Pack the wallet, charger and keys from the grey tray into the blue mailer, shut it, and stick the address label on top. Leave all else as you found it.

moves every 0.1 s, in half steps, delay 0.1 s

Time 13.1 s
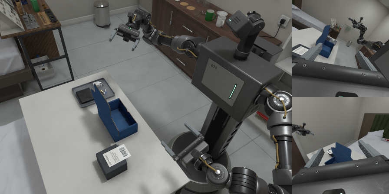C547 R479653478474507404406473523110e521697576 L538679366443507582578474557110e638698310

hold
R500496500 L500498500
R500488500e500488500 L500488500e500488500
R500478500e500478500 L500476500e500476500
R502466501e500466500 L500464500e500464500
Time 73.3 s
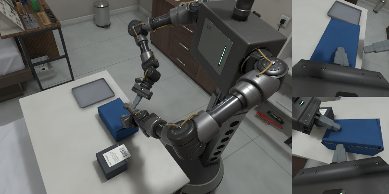C547 R496731442453559434419500558000e499667543 L482733426450564558576500565000e541650341

R539480525500498500500 L502516501
R513486514
R486492504503494499500 L499502497
R455492499506490497500 L499490497
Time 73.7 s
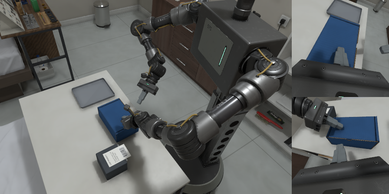C547 R502727447454559434418500557000e502669548 L483735427450564558576500565000e542652342

R435490499510486494500e455406503 L497474496500498500540
R419486502513482493500e459398501 L497456496507492499540
R410484507515480492500 L503450495515486497540
R405482508518478492500 L503462490521480495534
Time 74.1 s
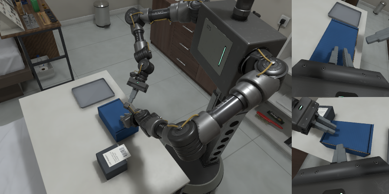C547 R488725447463565434412499548000e494653549 L482729426449563559574497567023e542650340

R409482506518478492500 L503482486526476494500
R412482503515480492500 L501492485529472493500
R424484503513484493500 L501494485529472493500
R446488503510488494500 L503494486526474494500
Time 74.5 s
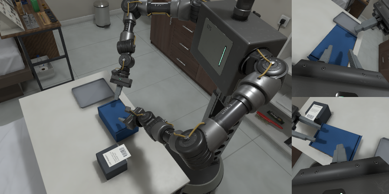C547 R469722448476574437406499535000e489636545 L483725423441555559560481578050e548653334

R467492503506492497500 L503494486526472494500
R486498501 L503492486528472494500
L504492484528472494500
L505494482528472494500
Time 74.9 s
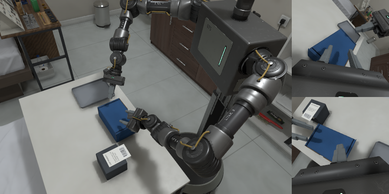C547 R463720448481577439405500530000e487632542 L483724420432546557543463582050e555660331

L502492483528474494500
L502494483526474494500
L501494485527472492500e523528499
L504494484528472494500e522528501
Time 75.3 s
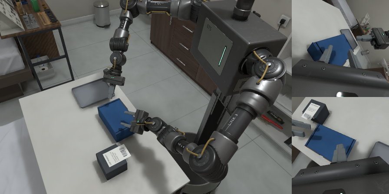C547 R463720448481577439405500530000e487632542 L484722416424540551524445580050e561667329

L504492484528472494500e524530502
L505496482526474494500
L503496481526474494500
L503494481528472494500
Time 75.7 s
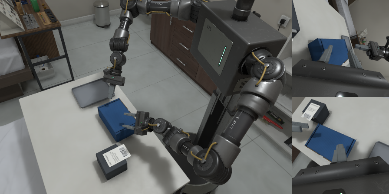C547 R463720448481577439405500530000e487632542 L485721413416535542506429570050e566673329

L505496482528472494500
L506498480526472494500
L508500477526472494500
L510502473528472494500
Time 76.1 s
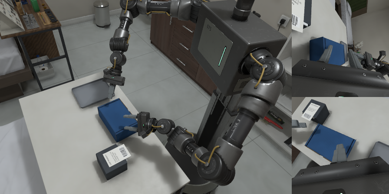C547 R463720448481577439405500530000e487632542 L486721409410532531490417555050e572679330

L512506470528474494500
L513508466526474494500
L514510465527472492500
L517514464526472494500e524520506
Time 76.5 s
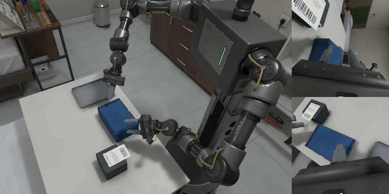C547 R463720448481577439405500530000e487632542 L488722402407531520477409534050e578685331

L519516460526472494500
L521518457526472494500
L523520453528472494500
L525524452528472494500
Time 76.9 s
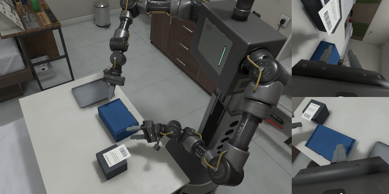C547 R463720448481577439405500530000e487632542 L492725393406533507467406510050e584689332

L526526451526474494500
L526528451524474493500
L524524454522476493500
L518518466516484495500
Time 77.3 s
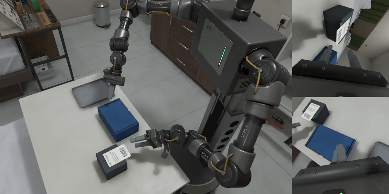C547 R463720448481577439405500530000e487632542 L498731383407538496463408485050e591692332

L511512479510490498500e508496493
L506506489504494500500
L502502496
hold
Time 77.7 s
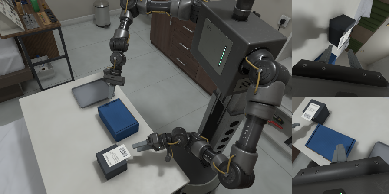C547 R463720448481577439405500530000e487632542 L500733379408539492463410477050e594691331

hold
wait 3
L489502499
L475504496
L458508494501500498500
